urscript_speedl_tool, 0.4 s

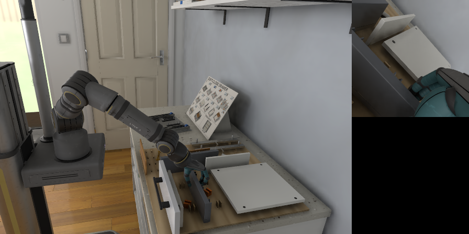R 81 558 747, 0 100 0, 97 0 22, 28, tips 13 19 104, 18 59 105, 4 60 105. Base. Camera 627, 1 37 93, 100 -2 0

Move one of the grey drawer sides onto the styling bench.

speedl(in_tool([0.000, -0.001, 0.000, 0.00, 0.00, 0.00]), a=5)
rq_move(186)
set_thumb([0.000, 0.010, 0.000])
set_index([0.000, -0.012, 0.000])
set_middle([0.000, -0.010, 0.000])
set_base([0.000, 0.000, 0.000])
